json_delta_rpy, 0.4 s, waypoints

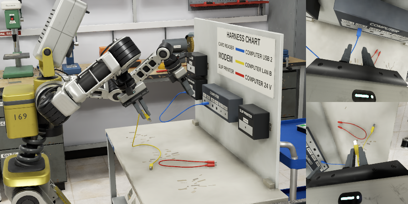R 400 -39 1014, 46 -7 -88, -88 -9 -46, 12. L 629 86 1057, 50 -4 -87, -2 -100 3, 31. Base. Camera -10 -1727 1514, 25 94 -25, 96 -26 -4

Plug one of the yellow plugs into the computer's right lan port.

{"right": {"position": {"x": 38.1, "y": 6.5, "z": 52.0}, "rotation": {"roll": 7.9, "pitch": -14.6, "yaw": 11.8}, "grip": 0.00}, "left": {"position": {"x": 0.0, "y": -0.1, "z": 0.1}}, "base": {"forward": 0.1, "left": 0.0, "turn_left": 0.0}}
